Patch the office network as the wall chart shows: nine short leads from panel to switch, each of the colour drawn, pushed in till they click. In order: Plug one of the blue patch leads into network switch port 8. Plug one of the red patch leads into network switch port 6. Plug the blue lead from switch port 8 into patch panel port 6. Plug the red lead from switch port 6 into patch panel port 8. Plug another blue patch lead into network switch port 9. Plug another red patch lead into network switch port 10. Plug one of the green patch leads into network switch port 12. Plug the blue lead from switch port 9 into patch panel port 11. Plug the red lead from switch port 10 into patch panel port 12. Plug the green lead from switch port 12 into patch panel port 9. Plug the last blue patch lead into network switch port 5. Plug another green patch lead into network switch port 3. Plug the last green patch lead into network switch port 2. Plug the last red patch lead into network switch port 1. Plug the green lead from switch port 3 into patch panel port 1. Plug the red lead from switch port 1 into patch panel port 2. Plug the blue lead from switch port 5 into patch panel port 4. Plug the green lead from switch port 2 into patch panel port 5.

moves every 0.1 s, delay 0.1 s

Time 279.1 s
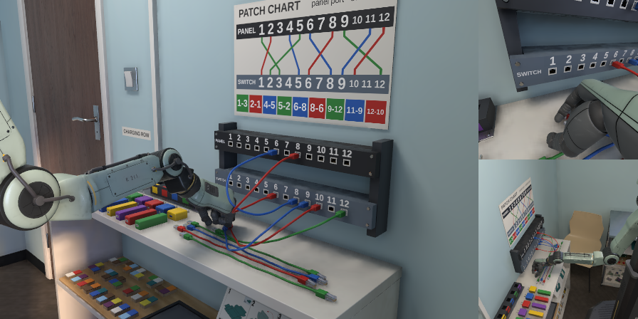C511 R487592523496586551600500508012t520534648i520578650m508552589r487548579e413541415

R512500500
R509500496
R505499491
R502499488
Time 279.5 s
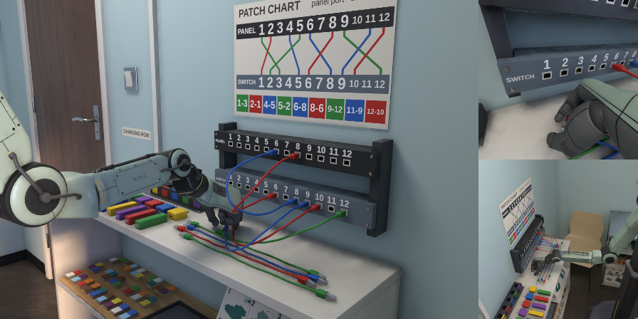C511 R491592521496586551600500508012t520534648i520578650m508552589r487548579e414541415

R501500487
R501500486
R501500486
R501500486
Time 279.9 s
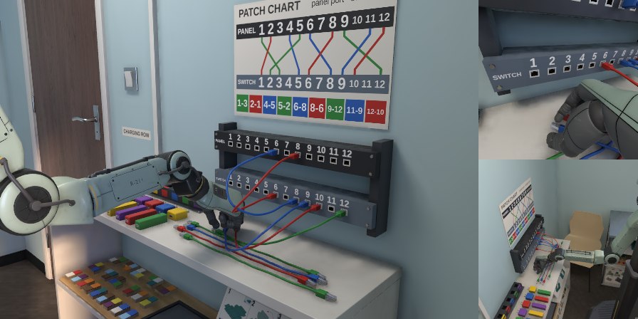C511 R492592515496586551600500508012t520534648i520578650m508552589r487548579e412543411

R501501487
R501501492
R501502497
hold
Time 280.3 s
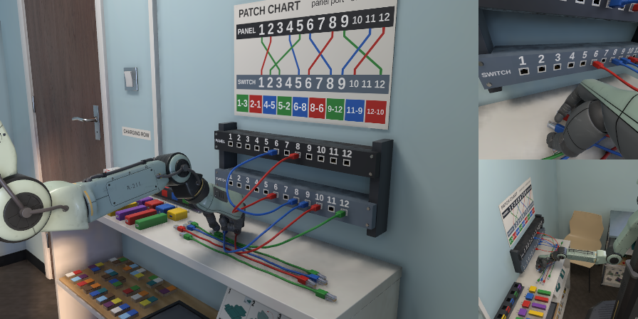C511 R492592512496586551600500508012t520534648i520578650m508552589r487548579e411544408

hold
Rt499500500
hold
hold
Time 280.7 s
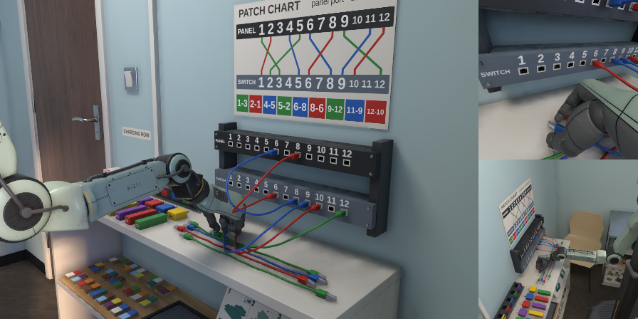C511 R492592512496586551600500508012t520534648i520578650m508552589r487548579e411544408

Rt499501500i500499500
Rt499504500i501496500
hold
Rt499504500i500495500
Rt499504500i500496500
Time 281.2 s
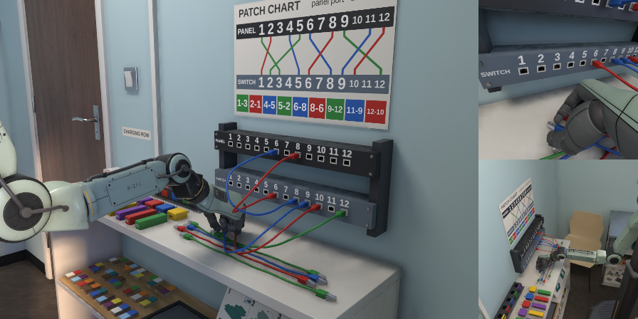C511 R492592512496586551600500508007t521537649i521574650m508552589r487548579e411544408

Rt499504500i500496500
Rt499505500i501495500
Rt499505500i501495500
Rt499501500i500499500
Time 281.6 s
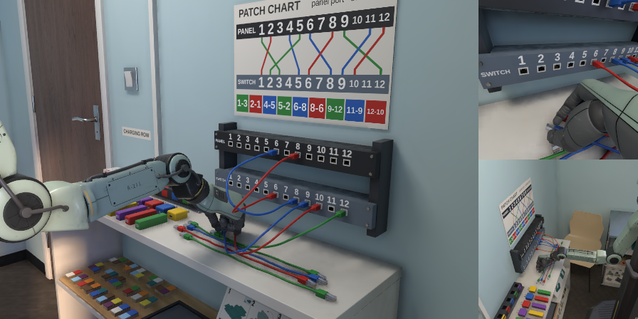C511 R492592512496586551600500508002t521540649i522570651m508552589r487548579e411544408

Rt499506498i500496498m500500499r500500499
Rt499511496i501491496m500500496r500500497
Rt500514495i502488496r500500496
Ri502490497m500500496
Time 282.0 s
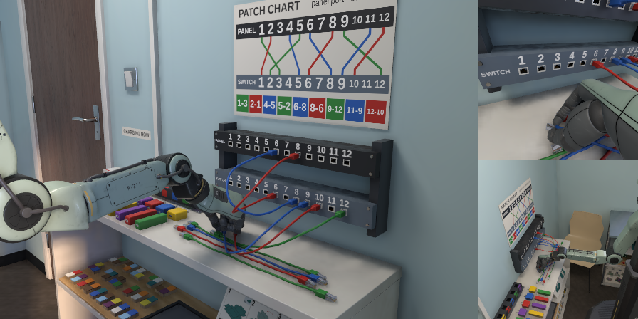C511 R492592512496586551600500508000t521541649i522568649m508552587r487548577e411544408

Rm500500496r500500497
Rm500500496r500500497
R500501500m500500496r500500497
Rm500500496r500501497
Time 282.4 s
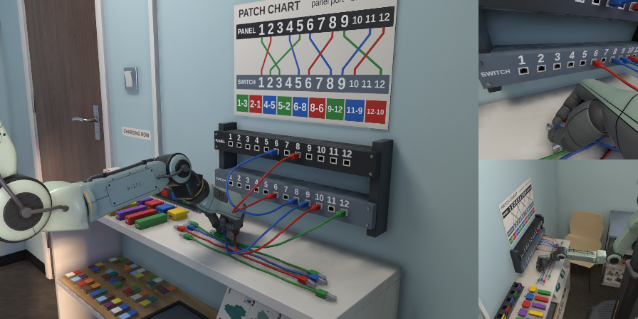C511 R492592512496586551600500508000t521542648i522568650m508553582r487548573e411544408

R500501501m500500496r500501497
R500501503
R500501506m500501497r500501497
R499501508
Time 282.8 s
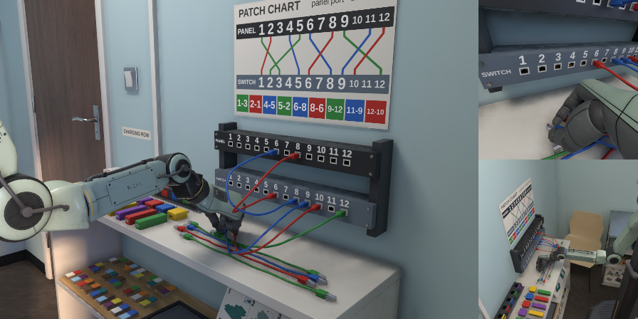C511 R492592513496586551600500508000t520542648i522568650m508553578r487550570e412543409

R499501508
Rt502511497r500502499
R500501502
hold
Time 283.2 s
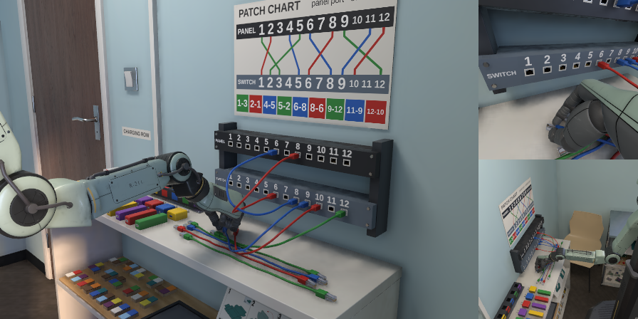C511 R492592515496586551600500508000t520542648i522568650m508554576r487552568e412543410

hold
Rt501506498i500495498
Rt499500500i500499500
Rt500499500i500501500
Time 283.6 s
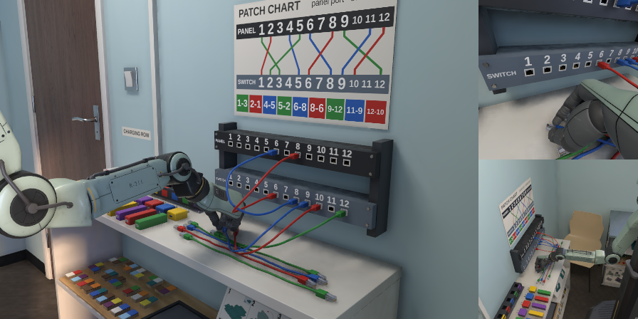C511 R492592515496586551600500508000t520542648i522569650m508554576r487552568e412543410

hold
R499501501t500499500i500501500
Rt500498500
Rt500494500i500505500m500500501r500499501
